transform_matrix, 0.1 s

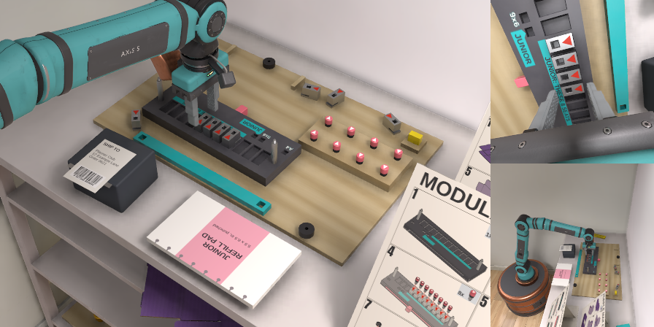R 777 -64 893, 0 0 -100, -99 10 0, 46. Camera -61 -721 1820, 59 39 -71, 55 -84 -1
matrix: -0.104 -0.995 0.002 0.777 -0.995 0.104 0.005 -0.064 -0.005 -0.001 -1.000 0.893; gripper: 0.046

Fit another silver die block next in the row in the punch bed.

matrix: -0.225 -0.974 0.002 0.797 -0.974 0.225 0.005 -0.075 -0.005 -0.001 -1.000 0.906; gripper: 0.049
